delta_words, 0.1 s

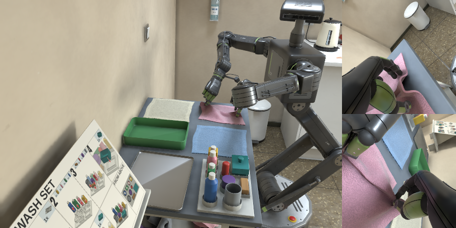R 205 755 1544, -43 90 9, -18 1 -98, 0, tips 16 44 122, 16 60 124, 7 45 63, -10 43 56, -22 42 51. L 371 793 1512, -20 98 5, -18 1 -98, 58, tips 15 -11 124, 24 -83 125, 6 -84 125, -10 -40 66, -21 -39 60. Base. Camera 818, 0 47 88, 100 -1 0

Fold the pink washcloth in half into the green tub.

R right 0 open 1t505530483i505468483m500500500r500500500l501499501 L down 2 open 1t500500500i500500500m500500500r500500501l500500500 B500500500
